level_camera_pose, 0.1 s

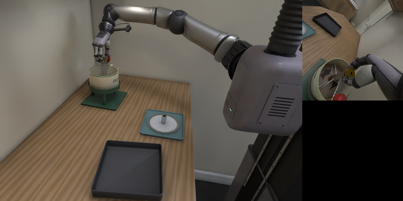R -188 294 800, -1 100 1, -38 1 -92, 23, tips 13 20 105, 20 55 105, 5 57 106, -8 36 47. Base. Camera 1359, 4 52 85, 100 -7 0
R453574450499600501462501408023t500500500i500500500m500500500r500500500 B500500500

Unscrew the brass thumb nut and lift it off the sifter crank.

R453573450500600500459500409008t499506499i500498500m500497499
